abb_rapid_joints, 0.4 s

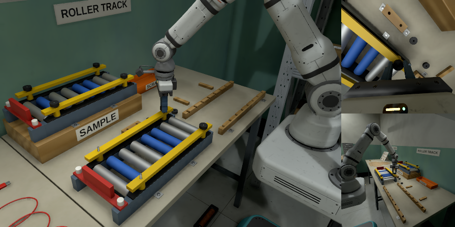R joints -22 33 106 0 42 -28, 541 198 110, 0 0 -100, 77 -64 0, 29. Torso joints 539. Base. Camera -51 850 622, 55 -65 -52, -75 -66 2
MoveAbsJ [-22.3,32.8,105.8,0.1,41.6,-28.1], vmax, fine, tool0;
g_MoveTo 28.7;
Set_torso [539.5];
Set_base [0.0,0.0,0.0];

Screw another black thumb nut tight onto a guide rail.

MoveAbsJ [-22.6,32.8,106.0,-0.8,41.2,24.1], vmax, fine, tool0;
g_MoveTo 18.9;
Set_base [0.0,-0.1,0.0];
